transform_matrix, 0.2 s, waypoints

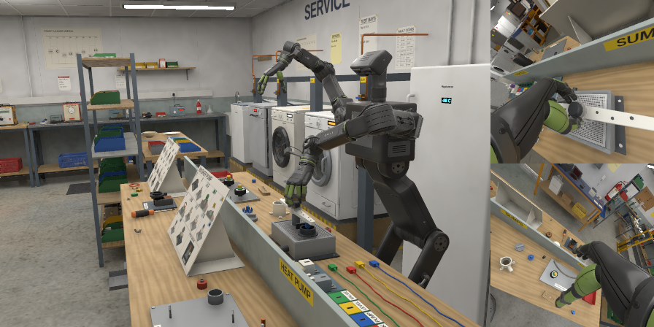R 381 -312 535, 0 0 -100, 100 0 0, 96, tips 15 -12 123, 21 106 124, 4 106 125, -13 107 122, -28 104 102. L 501 200 150, 0 0 -100, -83 -56 0, 37, tips 15 -20 124, 24 -72 125, 7 -73 125, -10 -40 66, -22 -39 59. Base. Camera 1106 1557 600, -29 -94 -20, -95 30 -3
right matrix: -0.001 1.000 -0.001 0.381 1.000 0.001 0.002 -0.312 0.002 -0.001 -1.000 0.535; gripper: 0.096; thumb: 0.015 -0.012 0.123; index: 0.021 0.106 0.124; middle: 0.004 0.106 0.125; ring: -0.013 0.107 0.122; little: -0.028 0.104 0.102
left matrix: 0.565 -0.825 0.002 0.501 -0.825 -0.565 -0.004 0.200 0.004 0.000 -1.000 0.150; gripper: 0.037; thumb: 0.015 -0.020 0.124; index: 0.024 -0.072 0.125; middle: 0.007 -0.073 0.125; ring: -0.010 -0.040 0.066; little: -0.022 -0.039 0.059
base: 0.000 0.000 0.000

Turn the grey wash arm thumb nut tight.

left matrix: 0.874 -0.486 -0.004 0.501 -0.486 -0.874 -0.006 0.199 -0.001 0.007 -1.000 0.150; ring: -0.010 -0.040 0.065; little: -0.021 -0.040 0.059
